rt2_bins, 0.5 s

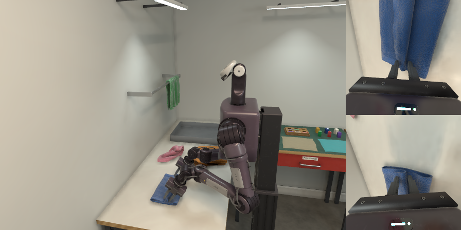R 413 -119 830, 53 0 -85, -85 0 -53, 24. L 412 117 830, 53 0 -85, -85 0 -53, 24. Base. Camera 40 1268 1713, 26 -92 -31, -97 -26 -4

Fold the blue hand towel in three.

0 118 130 142 128 171 128 206 119 126 142 129 170 128 222 128 128 128
